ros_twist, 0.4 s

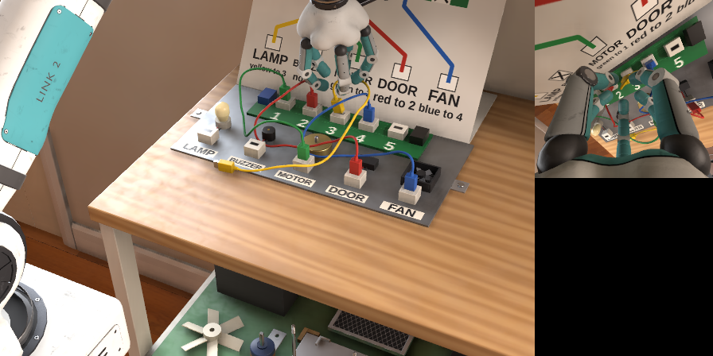R 744 -91 913, 20 0 -98, -98 -2 -20, 35, tips 0 -26 146, 25 -8 147, 15 21 147, -15 21 146, -25 -8 147. Base. Camera -264 -532 1583, 68 39 -62, 47 -88 -4

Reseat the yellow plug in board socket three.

twist: {linear: {x: 0.004, y: -0.001, z: -0.049}, angular: {x: 0.01, y: 0.48, z: 0.00}}
gripper: {position: 0.036}
thumb: {thumb_x: 0.000, thumb_y: 0.000, thumb_z: 0.000}
index: {index_x: 0.000, index_y: 0.000, index_z: 0.000}
middle: {middle_x: 0.000, middle_y: 0.000, middle_z: 0.000}
ring: {ring_x: 0.000, ring_y: 0.000, ring_z: 0.000}
little: {little_x: 0.000, little_y: 0.000, little_z: 0.000}
cmd_vel: {linear: {x: 0.000, y: 0.000}, angular: {z: 0.000}}
